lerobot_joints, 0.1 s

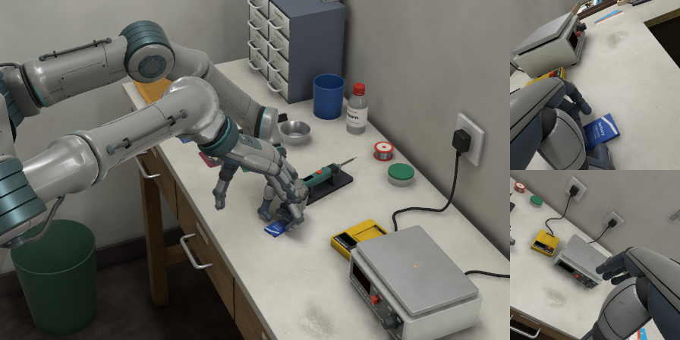R joints 140 28 59 103 86 62 -145, 543 0 319, 0 0 -100, 95 32 0, 93, tips 15 -10 122, 21 103 119, 4 105 123, -13 105 119, -28 101 98. L joints 108 18 -15 67 -132 70 52, 586 300 5, -13 -23 -96, -70 71 -7, 23, tips 16 -19 106, 16 -77 105, 7 -36 86, -9 -31 78, -19 -33 70. Torso joints 805. Camera 563 -1080 1148, -1 81 -58, 100 2 0
{"right_j1.pos": 139.7, "right_j2.pos": 28.1, "right_j3.pos": 58.8, "right_j4.pos": 102.8, "right_j5.pos": 85.9, "right_j6.pos": 62.5, "right_j7.pos": -145.4, "right_grip.pos": 100, "right_thumb_x.pos": 14.8, "right_thumb_y.pos": -9.7, "right_thumb_z.pos": 122.0, "right_index_x.pos": 21.3, "right_index_y.pos": 103.4, "right_index_z.pos": 119.1, "right_middle_x.pos": 3.9, "right_middle_y.pos": 105.1, "right_middle_z.pos": 122.9, "right_ring_x.pos": -12.6, "right_ring_y.pos": 105.4, "right_ring_z.pos": 119.5, "right_little_x.pos": -28.4, "right_little_y.pos": 101.5, "right_little_z.pos": 98.4, "left_j1.pos": 107.7, "left_j2.pos": 17.6, "left_j3.pos": -15.4, "left_j4.pos": 66.8, "left_j5.pos": -132.0, "left_j6.pos": 69.6, "left_j7.pos": 52.3, "left_grip.pos": 25, "left_thumb_x.pos": 16.2, "left_thumb_y.pos": -18.6, "left_thumb_z.pos": 106.0, "left_index_x.pos": 16.4, "left_index_y.pos": -77.5, "left_index_z.pos": 105.2, "left_middle_x.pos": 6.6, "left_middle_y.pos": -35.9, "left_middle_z.pos": 86.4, "left_ring_x.pos": -8.7, "left_ring_y.pos": -31.3, "left_ring_z.pos": 78.4, "left_little_x.pos": -18.6, "left_little_y.pos": -32.6, "left_little_z.pos": 70.2, "t1.pos": 805.2}

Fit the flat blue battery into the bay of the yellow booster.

{"right_j1.pos": 139.7, "right_j2.pos": 28.1, "right_j3.pos": 58.8, "right_j4.pos": 102.8, "right_j5.pos": 85.9, "right_j6.pos": 62.5, "right_j7.pos": -145.4, "right_grip.pos": 100, "right_thumb_x.pos": 14.8, "right_thumb_y.pos": -9.7, "right_thumb_z.pos": 122.0, "right_index_x.pos": 21.3, "right_index_y.pos": 103.4, "right_index_z.pos": 119.1, "right_middle_x.pos": 3.9, "right_middle_y.pos": 105.1, "right_middle_z.pos": 122.9, "right_ring_x.pos": -12.6, "right_ring_y.pos": 105.3, "right_ring_z.pos": 119.5, "right_little_x.pos": -28.4, "right_little_y.pos": 101.5, "right_little_z.pos": 98.4, "left_j1.pos": 106.5, "left_j2.pos": 17.7, "left_j3.pos": -15.1, "left_j4.pos": 65.9, "left_j5.pos": -131.6, "left_j6.pos": 69.4, "left_j7.pos": 52.0, "left_grip.pos": 15, "left_thumb_x.pos": 16.5, "left_thumb_y.pos": -23.5, "left_thumb_z.pos": 105.1, "left_index_x.pos": 16.8, "left_index_y.pos": -73.2, "left_index_z.pos": 104.3, "left_middle_x.pos": 6.6, "left_middle_y.pos": -35.3, "left_middle_z.pos": 84.9, "left_ring_x.pos": -8.8, "left_ring_y.pos": -30.8, "left_ring_z.pos": 75.9, "left_little_x.pos": -17.6, "left_little_y.pos": -32.1, "left_little_z.pos": 69.2, "t1.pos": 805.2}
